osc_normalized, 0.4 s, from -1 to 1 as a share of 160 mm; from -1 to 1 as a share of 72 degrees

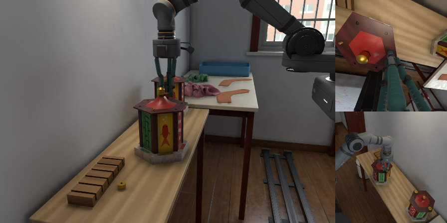R 658 -21 972, 0 0 -100, 87 -50 0, 23. Base. Camera 393 907 1214, 26 -91 -31, -96 -27 -1

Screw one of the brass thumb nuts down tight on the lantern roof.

[-0.004, 0.000, -0.012, 0.000, 0.000, 0.000, 0.73, 0.000, 0.000, 0.000]
